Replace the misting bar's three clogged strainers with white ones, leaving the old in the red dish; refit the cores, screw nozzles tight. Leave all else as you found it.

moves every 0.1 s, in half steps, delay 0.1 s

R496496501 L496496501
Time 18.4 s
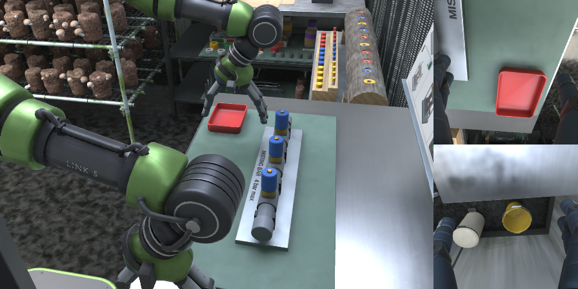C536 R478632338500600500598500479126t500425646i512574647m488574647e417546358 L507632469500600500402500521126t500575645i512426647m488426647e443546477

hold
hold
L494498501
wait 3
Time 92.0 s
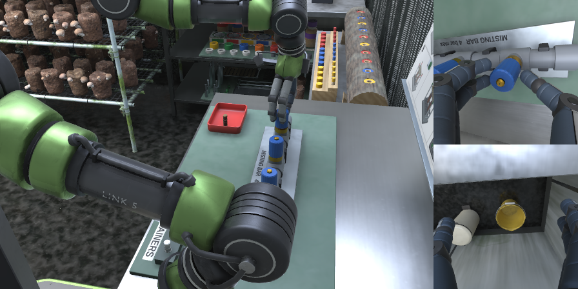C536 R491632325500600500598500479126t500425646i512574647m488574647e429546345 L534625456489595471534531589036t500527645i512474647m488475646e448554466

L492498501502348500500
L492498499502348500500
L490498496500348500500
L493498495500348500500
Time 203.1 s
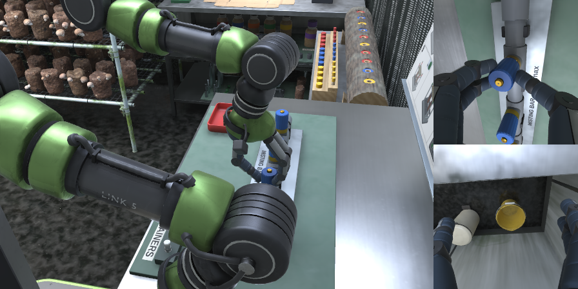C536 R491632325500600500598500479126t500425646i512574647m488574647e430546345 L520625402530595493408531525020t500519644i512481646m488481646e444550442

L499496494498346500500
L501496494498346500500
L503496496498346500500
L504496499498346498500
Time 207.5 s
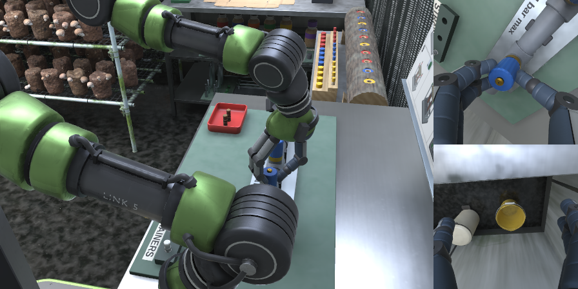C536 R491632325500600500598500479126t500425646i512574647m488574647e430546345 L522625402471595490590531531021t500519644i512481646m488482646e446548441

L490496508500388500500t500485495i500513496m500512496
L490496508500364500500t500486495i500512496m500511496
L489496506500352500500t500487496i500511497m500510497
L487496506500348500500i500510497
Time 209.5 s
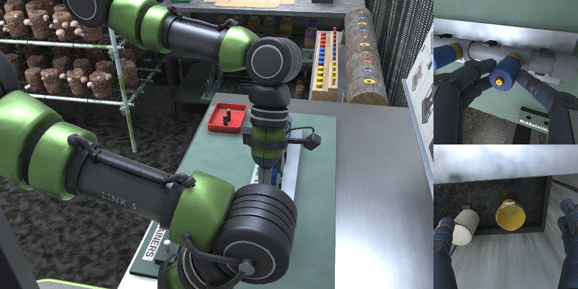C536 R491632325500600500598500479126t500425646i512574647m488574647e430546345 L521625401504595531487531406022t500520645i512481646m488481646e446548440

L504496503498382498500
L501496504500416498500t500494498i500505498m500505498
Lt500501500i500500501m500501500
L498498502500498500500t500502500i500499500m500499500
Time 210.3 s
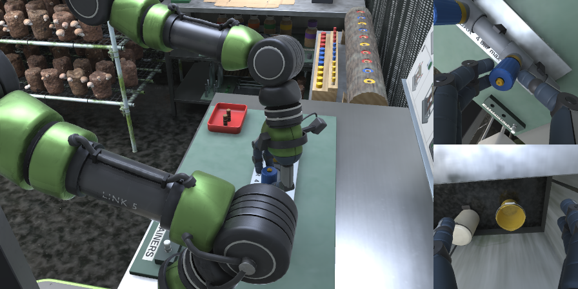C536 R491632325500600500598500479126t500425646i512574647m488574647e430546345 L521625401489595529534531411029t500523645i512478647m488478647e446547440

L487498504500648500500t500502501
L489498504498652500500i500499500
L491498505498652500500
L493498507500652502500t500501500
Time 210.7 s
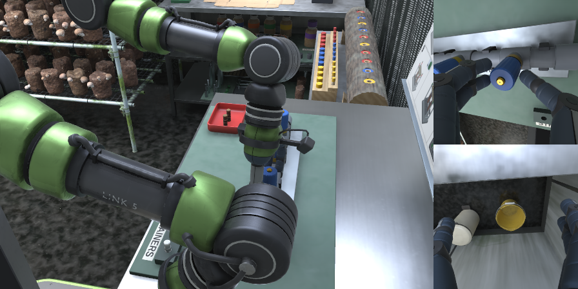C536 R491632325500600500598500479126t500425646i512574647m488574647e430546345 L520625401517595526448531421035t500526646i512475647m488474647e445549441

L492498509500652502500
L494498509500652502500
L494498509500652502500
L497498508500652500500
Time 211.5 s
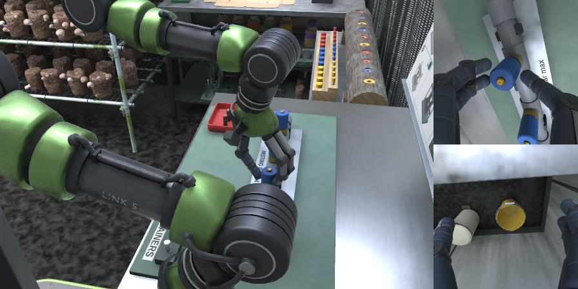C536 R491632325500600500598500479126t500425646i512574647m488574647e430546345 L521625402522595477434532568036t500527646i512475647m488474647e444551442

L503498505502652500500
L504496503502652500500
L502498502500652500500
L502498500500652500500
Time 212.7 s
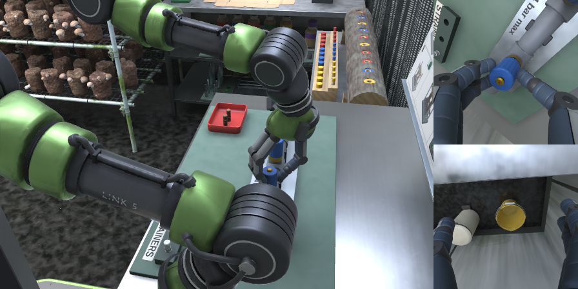C536 R491632325500600500598500479126t500425646i512574647m488574647e430546345 L522625402470595491591531528025t500522646i512480647m488480647e447547441

Lt500491497i500508497m500506498
L497496504500500500500
hold
hold
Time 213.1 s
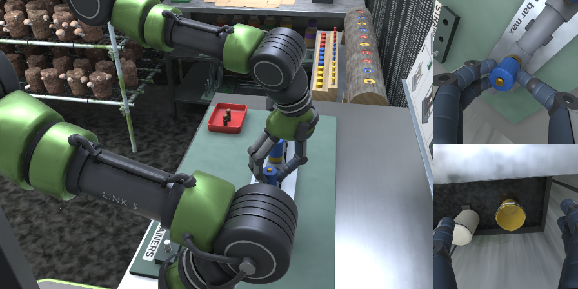C536 R491632325500600500598500479126t500425646i512574647m488574647e430546345 L522625402470595491591531528023t500521645i512481647m488481646e446548441

L495496503500474500500
L495496505500442500500
L493496507500402500500
L491496507500374500500
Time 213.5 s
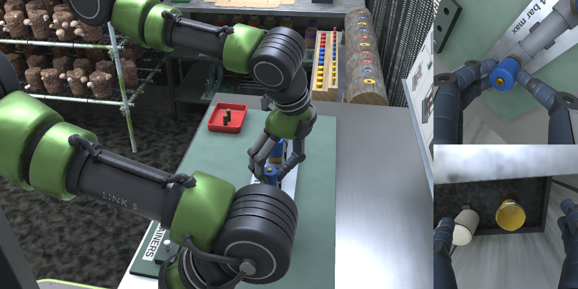C536 R491632325500600500598500479126t500425646i512574647m488574647e430546345 L522625402473595485584531545023t500521645i512481646m488481646e446548441

L489496506500356500500
L489496506500350500500t500491497i500508498m500506498
L489496504500348500500t500489497m500507498
L487496502502348502500t500488496i500509497m500508497
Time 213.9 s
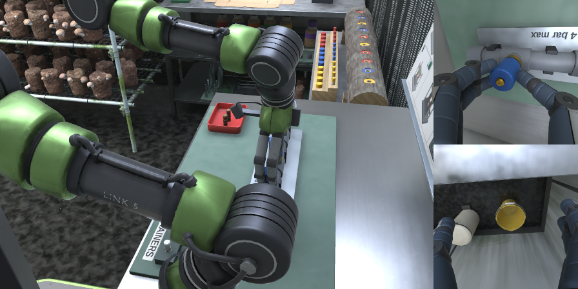C536 R491632325500600500598500479126t500425646i512574647m488574647e430546345 L521625402493595469524531592023t500521645i512481647m488481646e445550442

L490496500502348502500i500510497
L490496498500348502500
L490496496500348500500t500488496
L490496496500348500500
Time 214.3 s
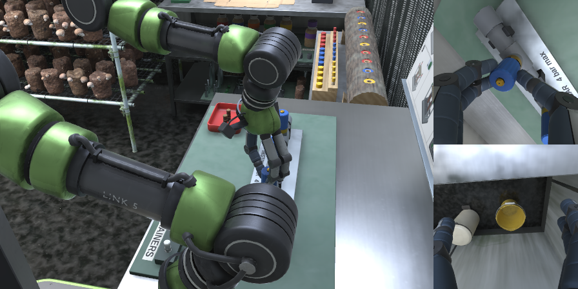C536 R491632325500600500598500479126t500425646i512574647m488574647e430546345 L521625402519595475443531576022t500521645i512482647m488481646e444551442

L493496495500348500500
L495496495500348500500
L497496493500348500500t500490497i500508497m500507498
L499496494498346500500t500491497i500507497m500506498
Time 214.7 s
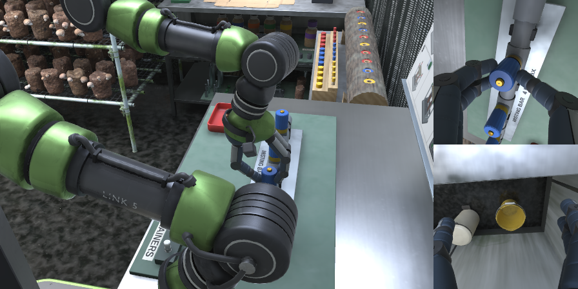C536 R491632325500600500598500479126t500425646i512574647m488574647e430546345 L520625401531595500405531503022t500520645i512482647m488481646e444551442

L501496496498346500500t500490497i500508497m500507498
L501496496498346500500t500491497m500506498
L502496498498348500500t500490497m500507498
L504496499500348500500t500491497m500506498
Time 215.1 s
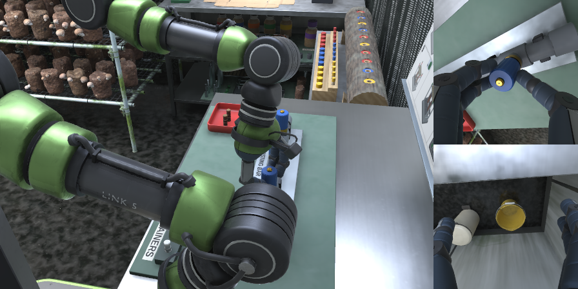C536 R491632325500600500598500479126t500425646i512574647m488574647e430546345 L521625401520595524439531427022t500521645i512481646m488481646e445549441

L504496501500348500500
L504496501500352500500
L504496503498370498500
L502496502498398498500t500493498i500506498m500505499
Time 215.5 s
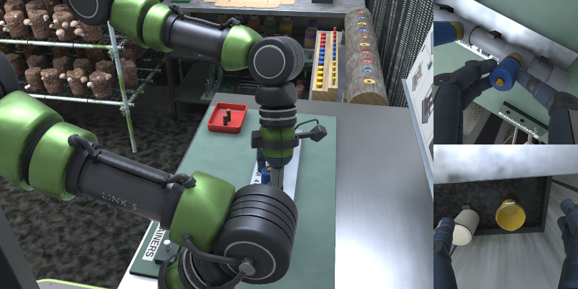C536 R491632325500600500598500479126t500425646i512574647m488574647e430546345 L521625401497595531507532405022t500521645i512481646m488481646e446547440

L500496502500436498500t500498499i500502499m500502499
L498496502500474498500t500501500i500499500m500499500
L496496501500518500500t500502500i500498500m500498500
L492498501500556500500t500503500i500497500m500497500
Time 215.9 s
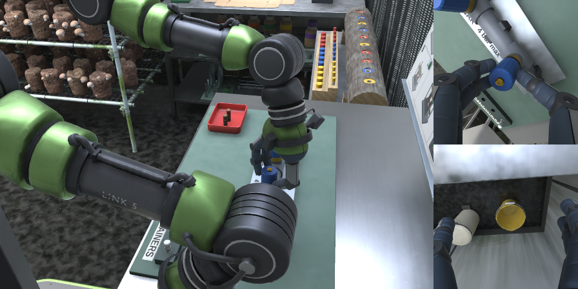C536 R491632325500600500598500479126t500425646i512574647m488574647e430546345 L522625401484595526549531419024t500521645i512480647m488480646e447547440

L489498502500596500500t500504500i500496500m500496500
L487498502500624500500
L487498502500644500500i500497500
L489498502500650500500t500501500i500498500m500498500
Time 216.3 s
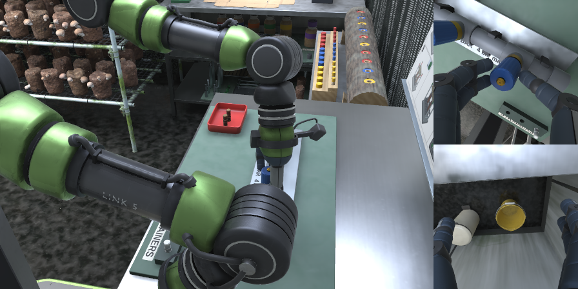C536 R491632325500600500598500479126t500425646i512574647m488574647e430546345 L521625401501595531498531405033t500526645i512476647m488476647e445548440

L491498505498652500500t500501500
L491498507498652502500
L492498509500652502500
L494498509500652502500
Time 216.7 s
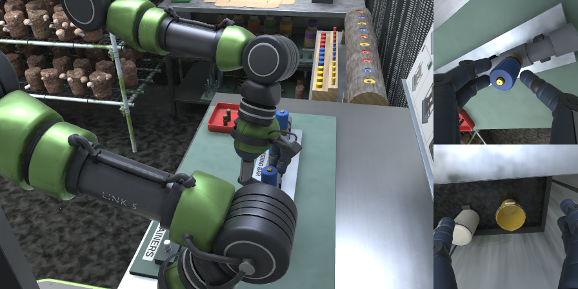C536 R491632325500600500598500479126t500425646i512574647m488574647e430546345 L520625401525595519425531442035t500527645i512474647m488474647e444550441

L496498510500652500500
L497498508500652500500
L497498508500652500500
L499498508502652500500
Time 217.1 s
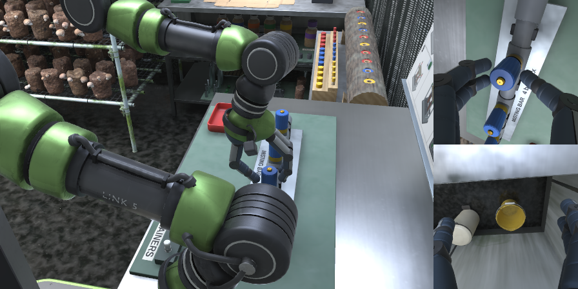C536 R491632325500600500598500479126t500425646i512574647m488574647e430546345 L520625402531595492408532522035t500527645i512474647m488474647e443551442

L501498508502652500500
L501498506502652500500
L503496505500652500500
L504496503500652500500
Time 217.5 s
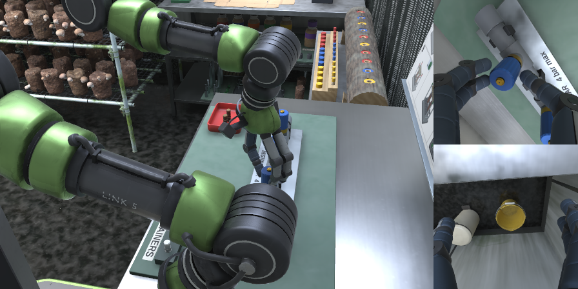C536 R491632325500600500598500479126t500425646i512574647m488574647e430546345 L521625402514595472460531586035t500527645i512474647m488474647e444551442

L504496503500654500500
L502498500502654500500
L502498500502652500500
L502498498500648498500t500497500i500505500m500504500
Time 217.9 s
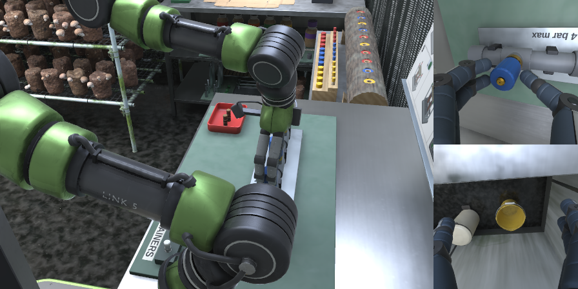C536 R491632325500600500598500479126t500425646i512574647m488574647e430546345 L521625402489595470533532589035t500527645i512474647m488474647e446549442

L500498498500630498500t500496500m500505500
L500498500500604498500i500505500m500505500
L498498502500564498500t500496501i500505500m500505500
Lt500496500i500505500m500505500
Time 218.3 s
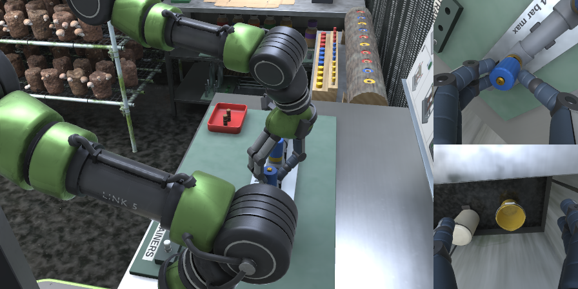C536 R491632325500600500598500479126t500425646i512574647m488574647e430546345 L522624402471595489588531535027t500523645i512479647m488479647e447547441

Lt500499500i500502499m500501500
Lt500496498i500505498m500503499
Lt500491496i500508496m500507497
Lt500487495i500511496m500509496
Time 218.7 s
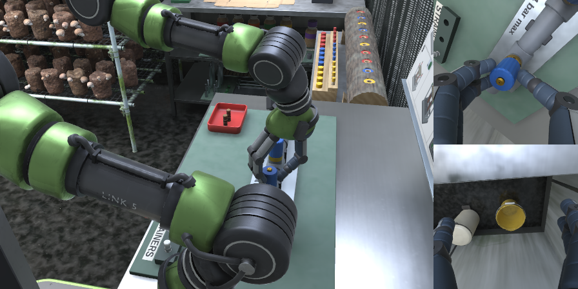C536 R491632325500600500598500479126t500425646i512574647m488574647e430546345 L522625402471595491591531528025t500522645i512480647m488480647e446548441

Lt500488496i500510497m500509497
Li500510497
L495496503
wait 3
L495496505500474500500
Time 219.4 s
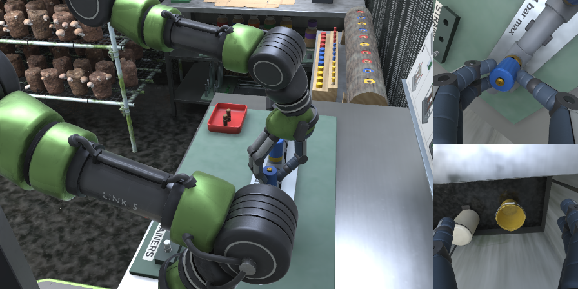C536 R491632325500600500598500479126t500425646i512574647m488574647e430546345 L522625402471595491591531528023t500521644i512481646m488481646e446548441

L495496507500442500500
L493496507500402500500
L490496508498374500500
L490496508500356500500
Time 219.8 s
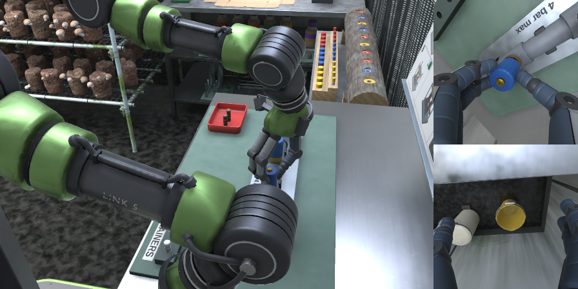C536 R491632325500600500598500479126t500425646i512574647m488574647e430546345 L522625402476595481575531559023t500521644i512481646m488481646e446549441

L489496506500350500500t500491497i500507498m500507498
L489496504500348502500t500490497i500508498m500508498
L489496504500348502500
L489496502500348502500
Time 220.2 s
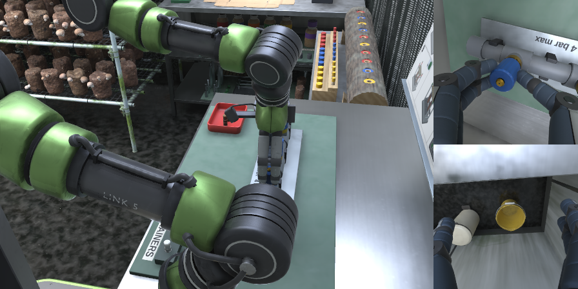C536 R491632325500600500598500479126t500425646i512574647m488574647e430546345 L521625402500595469502531595023t500521644i512481646m488481646e444551442

L490496500500348500500m500509497
L490496498502348500500
L490496496500348500500
L492496497500348502500
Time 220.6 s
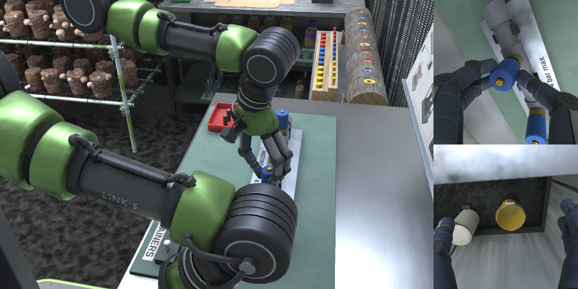C536 R491632325500600500598500479126t500425646i512574647m488574647e430546345 L520624402524595480427531561023t500521644i512481647m488481646e443552442

L495496495500348502500
L497496495500348502500
L497496495500348500500
L499496496500348500500
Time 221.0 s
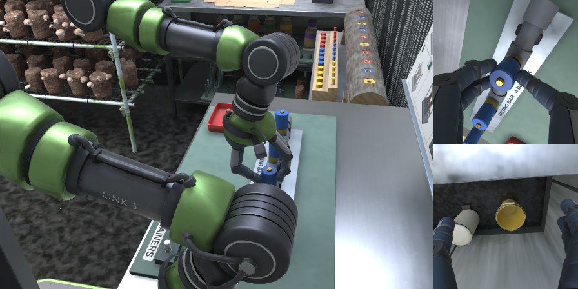C536 R491632325500600500598500479126t500425646i512574647m488574647e430546345 L520624401530595506407531482023t500521645i512481647m488481646e444550441

L500496498500346500500
L502496498498346500500
L502496500498348498500
L504496503500348498500
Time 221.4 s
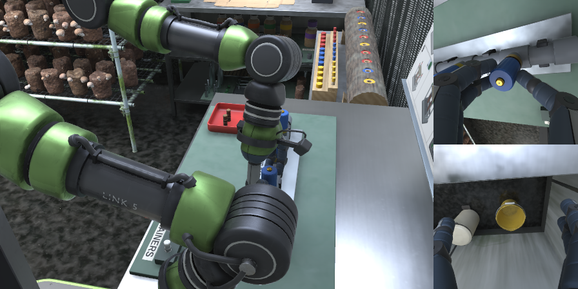C536 R491632325500600500598500479126t500425646i512574647m488574647e430546345 L521624401514595528456531416023t500521645i512481647m488481646e445549441

L504496503500352498500
L503494505500370500500
L501492504498396498500
L499488504498436498500
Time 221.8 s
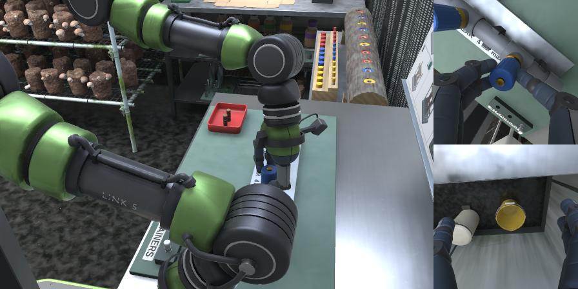C536 R491632325500600500598500479126t500425646i512574647m488574647e430546345 L521624401489595529533531411023t500521645i512481647m488481646e446548440

L497486504
L495488503500490500500
hold
hold
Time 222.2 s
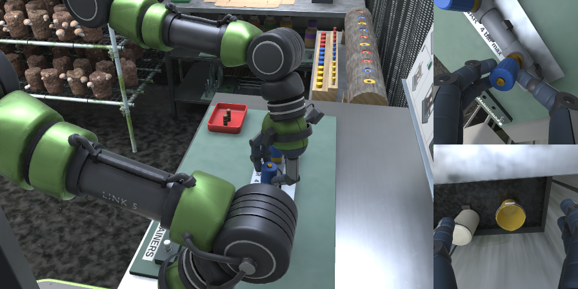C536 R491632325500600500598500479126t500425646i512574647m488574647e430546345 L521622401483595526551531419022t500521645i512481647m488481646e445549441

L498496502
hold
hold
hold
L495496503497500495500
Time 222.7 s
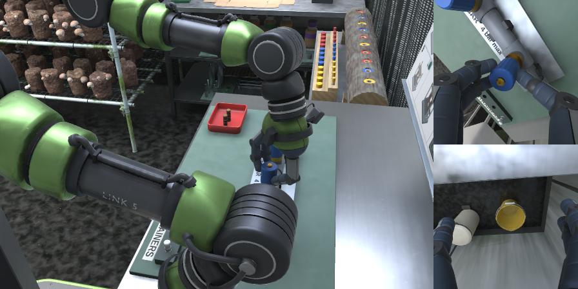C536 R491632325500600500598500479126t500425646i512574647m488574647e430546345 L521622401483595526551531419022t500521645i512481647m488481646e446548441

L495492503495500493500
L495488505
L495482503496500497500
L497474504
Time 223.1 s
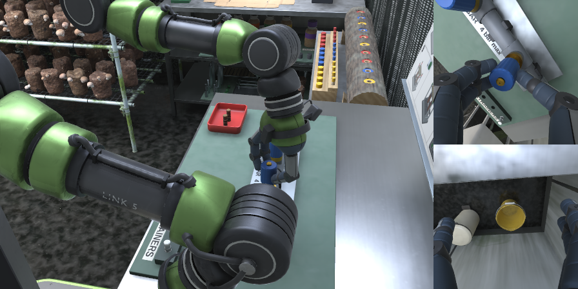C536 R491632325500600500598500479126t500425646i512574647m488574647e430546345 L521621401486596524551528419022t500521645i512481647m488481646e443551442

L498468502
L495468503
L491472505
L473480514
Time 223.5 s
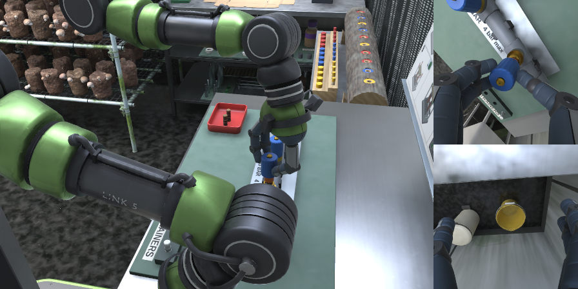C536 R491632325500600500598500479126t500425646i512574647m488574647e430546345 L521616401486596523551527419022t500521645i512481647m488481646e442552443

L451484522
L423488535
L405494544
L398510547
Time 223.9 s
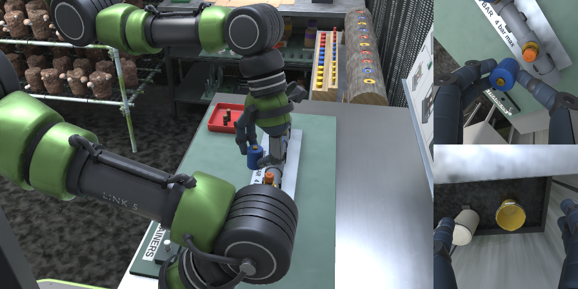C536 R491632325500600500598500479126t500425646i512574647m488574647e430546345 L513614405486596523552527419022t500521645i512481647m488481646e436559446

L405530544
L425558536
L447582525
L471602515
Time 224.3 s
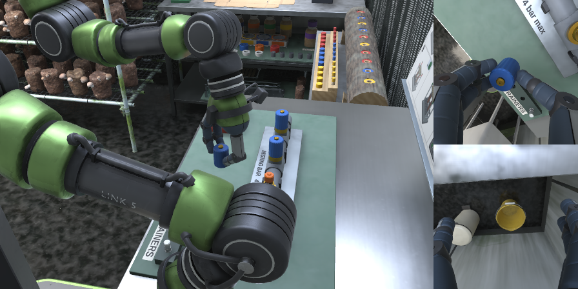C536 R491632325500600500598500479126t500425646i512574647m488574647e430546345 L499618411487596523552527419022t500521645i512481647m488481646e421570453

L486610508
L495598503
L498580502
L498554502
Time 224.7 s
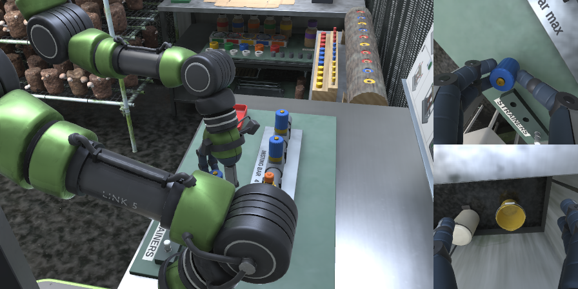C536 R491632325500600500598500479126t500425646i512574647m488574647e430546345 L495638413486596524551528419022t500521645i512481647m488481646e418572455

L498534502t500493498i500507498m500506498
L498516502t500498499i500502499m500502499
L498506502500502498500t500501500i500499500m500499500
Lt500502500i500498500m500498500
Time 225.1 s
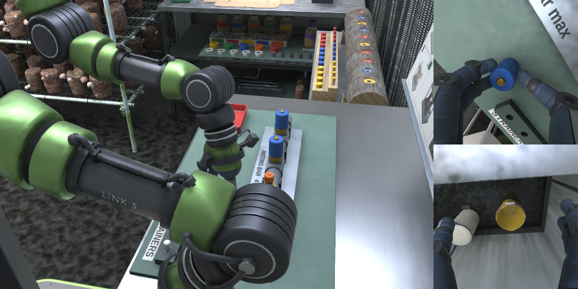C536 R491632325500600500598500479126t500425646i512574647m488574647e430546345 L495644413486596523551527419024t500522645i512481647m488481646e418571455

L498500502500502500500t500503500i500497500m500497500
L498498502t500504500i500496500m500496500
Lt500505500i500494500m500494500
Lt500503500
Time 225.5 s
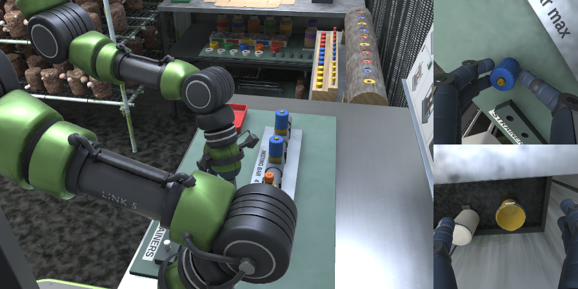C536 R491632325500600500598500479126t500425646i512574647m488574647e430546345 L495644413486596524551527418031t500526645i512477647m488477646e418571455

hold
hold
Lt500500501
L500500500
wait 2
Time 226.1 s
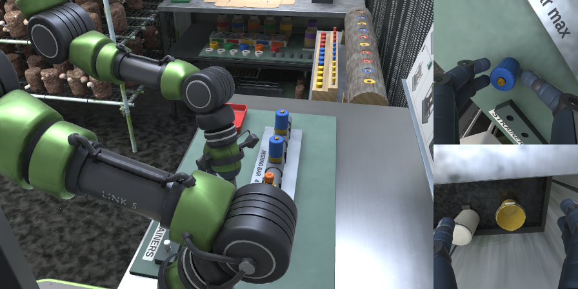C536 R491632325500600500598500479126t500425646i512574647m488574647e430546345 L495644413486596524551527418038t500528646i512473647m488473646e418571455

hold
hold
L498486502
L498468502
L498438500
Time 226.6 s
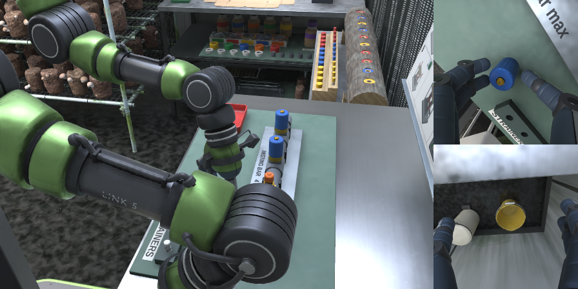C536 R491632325500600500598500479126t500425646i512574647m488574647e430546345 L495643413486596524551527418038t500528646i512473647m488473646e418571455

L502412498t500495500i500505500m500504501
L517396493t500494500
L535394486498500500500i500505500m500505500
L564410473487500494500t500497499m500502499
